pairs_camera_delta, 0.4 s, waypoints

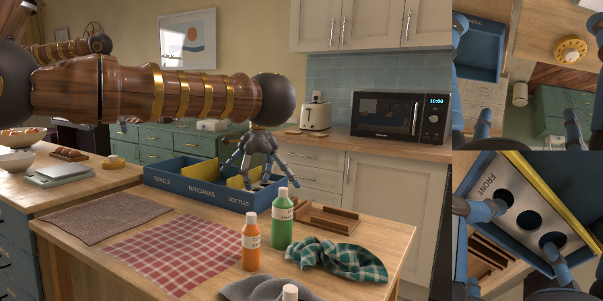R 107 105 1116, 1 97 22, 60 -18 78, 84, tips 0 -52 179, 146 0 157, 0 52 179, -146 0 157. L -412 -122 1277, 10 89 45, -92 26 -30, 195, tips 0 110 179, 110 0 179, 0 -110 179, -110 0 179. Base. Camera 437, 0 -97 -23

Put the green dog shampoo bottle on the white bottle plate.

R: position x=-1 y=-74 z=-17 rotation rx=+0.0 ry=+0.0 rz=+0.1 grip=-1 thumb thumb_x=+0 thumb_y=+0 thumb_z=+0 index index_x=+0 index_y=+0 index_z=+0 middle middle_x=+0 middle_y=+0 middle_z=+0 ring ring_x=+0 ring_y=+0 ring_z=+0 | L: position x=+0 y=+0 z=+0 | base forward=+0 left=+0 turn_left=+0.0
